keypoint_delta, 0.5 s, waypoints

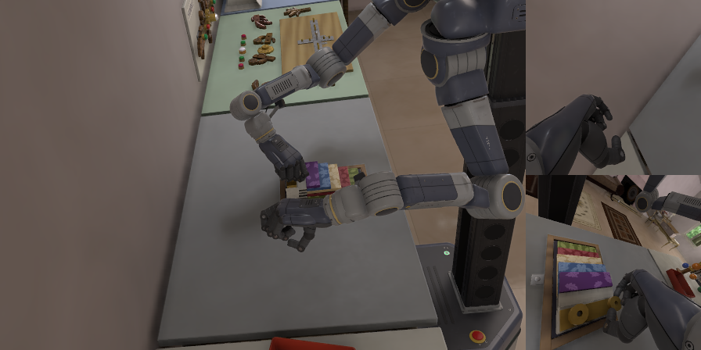R -44 883 1141, -1 100 0, 75 1 -66, 11, tips 17 28 106, 17 65 107, 6 43 70, -10 40 63, -21 39 56. L -73 752 774, -54 84 -9, 82 49 -30, 18, tips 17 -24 107, 17 -70 108, 6 -44 74, -10 -40 66, -21 -39 60. Base. Camera 944, -8 60 80, 99 14 0

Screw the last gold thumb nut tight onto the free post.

R499500500530501499473500501t501508498i501492497m500500494r500500496l500500497 L500500500504502499496498502t500500500i500500499m500500499r500500500l500500500 B500500500
